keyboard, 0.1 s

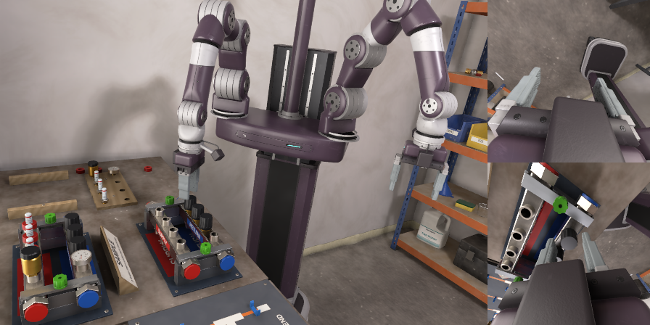R -110 472 953, 0 100 0, 30 0 96, 46. L 483 374 879, 0 100 0, -94 0 35, 94. Base. Camera 600, 4 36 93, 100 -10 0

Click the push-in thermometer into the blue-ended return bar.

R> a19 r3 w12 e1 L> d1
